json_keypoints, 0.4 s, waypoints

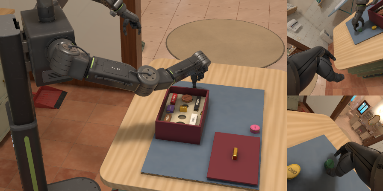R 652 -92 48, 0 0 -100, 36 93 0, 29, tips 13 11 105, 12 68 106, 5 37 62, -8 34 55, -18 33 50. L 464 199 212, 0 0 -100, -98 22 0, 32, tips 13 -8 104, 12 -70 106, 5 -37 62, -9 -34 55, -18 -33 50. Base. Camera -162 -1744 1180, 28 79 -54, 94 -34 -2
{"right": {"points": [651.7, -91.9, 167.9, 643.5, -114.9, 47.9, 661.1, -69.0, 48.0], "thumb": [12.8, 10.8, 104.5], "index": [12.1, 68.3, 105.5], "middle": [5.3, 36.7, 62.4], "ring": [-8.0, 33.9, 55.1], "little": [-18.1, 33.2, 49.6]}, "left": {"points": [463.5, 199.0, 331.7, 438.0, 204.6, 211.6, 489.2, 193.1, 211.7], "thumb": [12.7, -8.5, 104.5], "index": [12.1, -70.2, 105.8], "middle": [5.3, -36.7, 62.0], "ring": [-8.7, -34.2, 55.4], "little": [-17.6, -33.2, 49.7]}, "base": [0.0, 0.0, 0.000]}

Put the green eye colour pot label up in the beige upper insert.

{"right": {"points": [652.6, -91.9, 151.0, 644.3, -115.1, 31.0, 662.0, -68.8, 31.1], "thumb": [12.9, 10.9, 104.5], "index": [12.1, 68.4, 105.5], "middle": [5.3, 36.7, 62.5], "ring": [-8.0, 33.9, 55.2], "little": [-18.0, 33.2, 49.6]}, "left": {"points": [463.5, 198.8, 331.7, 438.0, 204.5, 211.7, 489.1, 193.1, 211.7], "thumb": [12.5, -7.9, 104.5], "index": [12.0, -70.1, 105.8], "middle": [5.3, -36.8, 61.8], "ring": [-8.8, -34.0, 54.5], "little": [-17.3, -33.2, 49.9]}, "base": [-0.1, -0.1, 0.000]}
